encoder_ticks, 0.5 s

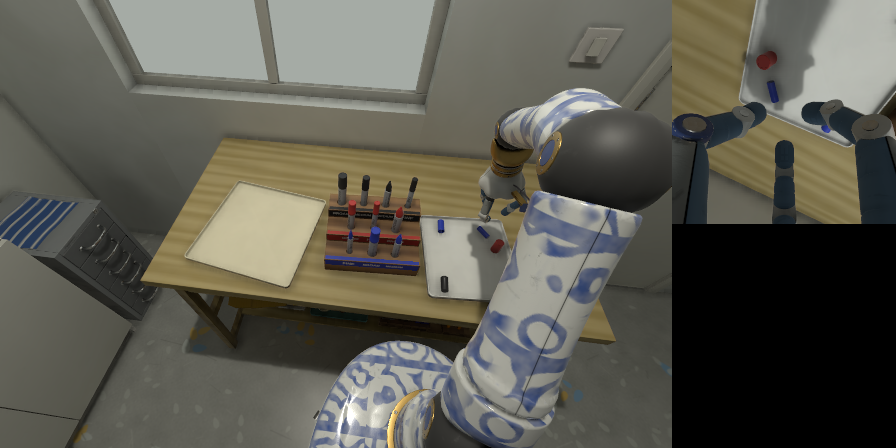R joints 14 30 2 94 -17 50 -84, 556 -162 172, 8 -23 -97, 16 96 -21, 36, tips 0 -26 147, 22 13 146, -22 13 147. Torso joints 534. Base. Camera 15 161 751, 61 8 -79, 13 -99 0
2210,2389,2074,3120,1855,2615,1098,36,0,-26,147,22,13,146,-22,13,147,534,0,0,2048

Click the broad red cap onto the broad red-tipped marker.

2366,2558,2106,2981,1989,2652,1011,36,0,-26,147,23,13,146,-22,13,147,534,0,0,2048
